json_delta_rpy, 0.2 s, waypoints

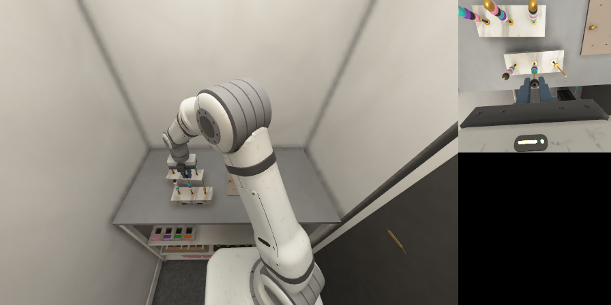R 452 331 1050, 1 0 -100, 0 -100 0, 15. Base. Camera 6 148 1617, 72 -2 -69, -3 -100 0

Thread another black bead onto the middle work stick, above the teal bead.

{"arm": {"position": {"x": 0.2, "y": 0.3, "z": -11.6}, "grip": 0.12}, "base": {"forward": -0.1, "left": 0.0, "turn_left": 0.0}}
